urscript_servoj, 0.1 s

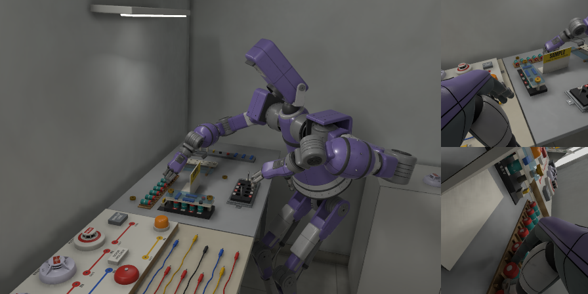R joints 46 62 -30 116 42 -50 -15, 521 -285 841, 37 -33 -87, 66 75 0, 13, tips 14 28 124, 15 67 125, 6 44 75, -10 40 66. L joints 112 96 -70 115 130 -73 -14, 361 297 1062, -27 -32 -91, -76 65 0, 96, tips 15 12 123, 21 -106 124, 4 -106 125, -13 -107 122. Torso joints 400. Base. Camera 1012 1175 1582, -43 -83 -35, -90 44 5
servoj([0.8030, 1.0844, -0.5270, 2.0246, 0.7308, -0.8769, -0.2697]) # right
rq_move(221) # right
set_thumb([0.014, 0.028, 0.124]) # right
set_index([0.015, 0.067, 0.125]) # right
set_middle([0.006, 0.044, 0.075]) # right
set_ring([-0.010, 0.040, 0.066]) # right
servoj([1.9486, 1.6749, -1.2237, 2.0058, 2.2635, -1.2703, -0.2411]) # left
rq_move(0) # left
set_thumb([0.015, 0.012, 0.123]) # left
set_index([0.021, -0.106, 0.124]) # left
set_middle([0.004, -0.106, 0.125]) # left
set_ring([-0.013, -0.107, 0.122]) # left
set_torso([0.400])
set_base([0.000, 0.000, 0.0000])

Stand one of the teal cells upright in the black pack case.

servoj([0.8031, 1.0831, -0.5288, 2.0210, 0.7310, -0.8775, -0.2713]) # right
rq_move(225) # right
set_thumb([0.015, 0.030, 0.124]) # right
set_index([0.015, 0.066, 0.125]) # right
servoj([1.9488, 1.6738, -1.2233, 2.0055, 2.2629, -1.2706, -0.2400]) # left
